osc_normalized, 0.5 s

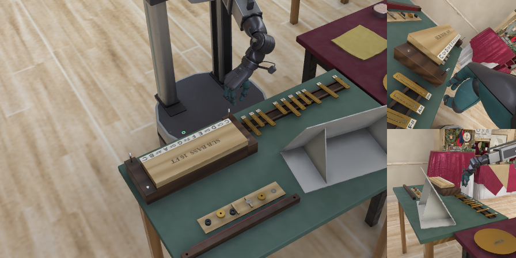R 582 -206 91, 0 -1 -100, -2 -100 1, 20, tips 15 30 122, 24 65 123, 6 65 123, -8 32 78, -18 32 70. Base. Camera 1743 -938 1334, -64 30 -71, 48 87 -7

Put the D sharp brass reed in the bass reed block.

[0.052, 0.068, -0.126, -0.002, 0.007, 0.022, 0.57, 0.000, 0.000, 0.000, 0.000, 0.000, 0.000, 0.000, 0.000, 0.000, 0.000, 0.000, 0.000, 0.000, 0.000, 0.000, 0.000, 0.000, 0.000]
